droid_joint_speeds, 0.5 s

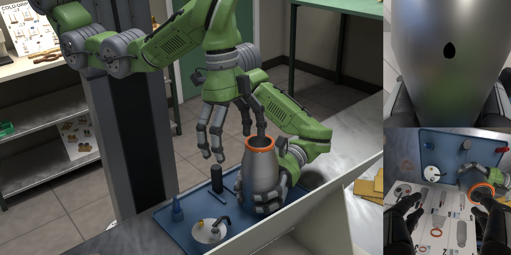R joints -18 35 47 40 117 145 33, 652 -34 215, 20 -2 -98, -26 96 -7, 100, tips 19 -57 146, 18 58 146, -18 59 147, -18 -58 147. L joints 5 32 9 32 114 -97 13, 642 1 49, 22 -97 -13, -98 -22 0, 30, tips 18 26 144, 18 -20 143, -18 -21 143, -18 22 143. Torso joints 731. Base. Camera 1205 -391 638, -78 38 -50, 48 87 -9

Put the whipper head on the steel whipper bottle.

[0.24, 0.07, -0.13, -0.41, 0.44, -0.42, -1.39, 0.37, 0.000, 0.006, 0.001, 0.000, -0.017, 0.000, 0.000, -0.018, 0.000, 0.000, 0.018, 0.000, 0.00, 0.02, -0.02, -0.02, 0.00, 0.00, -0.02, 0.88, 0.000, 0.000, 0.000, 0.000, 0.000, 0.000, 0.000, 0.000, 0.000, 0.000, 0.000, 0.000, 0.004, 0.000, 0.000, 0.000]
